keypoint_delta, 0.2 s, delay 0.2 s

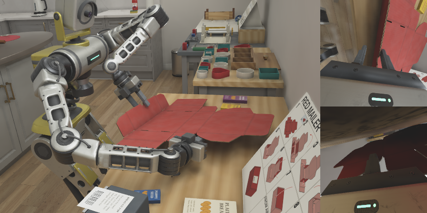R 110 514 892, 54 14 83, -84 0 54, 0. L -100 502 1167, 56 83 -8, 75 -54 -37, 40. Base. Camera 570, -2 40 92, 100 5 0

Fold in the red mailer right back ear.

R500500500504500498496500503 L547436496474517451471512546 B500500500
